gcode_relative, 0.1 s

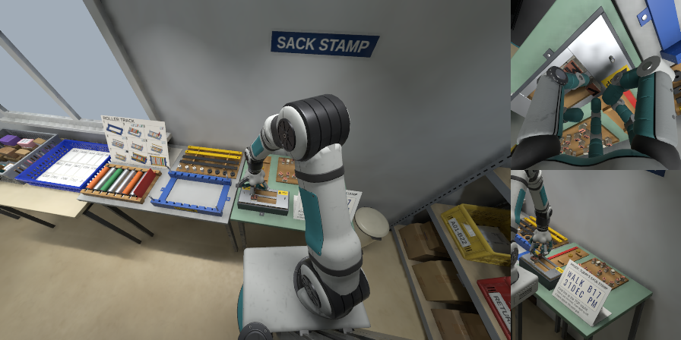R 502 173 95, -1 2 -100, 97 -22 -1, 30, tips 0 -30 145, 26 -9 109, 11 16 146, -12 16 146, -26 -8 108. Base. Camera 18 185 851, 62 -2 -78, -3 -100 0

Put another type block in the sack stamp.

G91 G1 X0.0 Y0.0 Z0.0 A0.0 B0.0 C0.0 S32.0
M100 (thumb) 0.0 2.7 0.8
M100 (middle) -0.9 -1.2 0.6
M100 (ring) 0.8 -1.2 0.6
